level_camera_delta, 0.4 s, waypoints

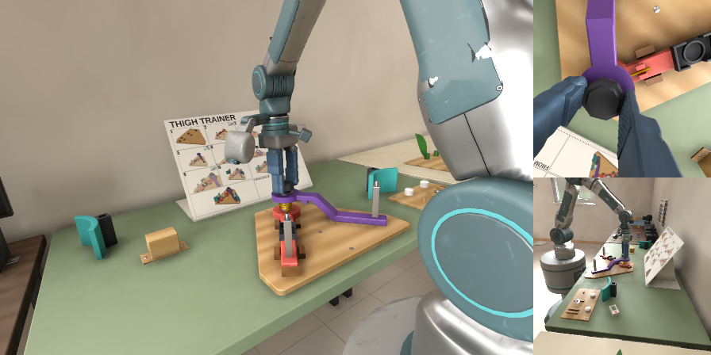R 16 228 647, 0 100 0, -65 0 -76, 41. Base. Camera 321, -2 29 96, 100 7 0

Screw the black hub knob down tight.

R492500517500605501490 B500500500
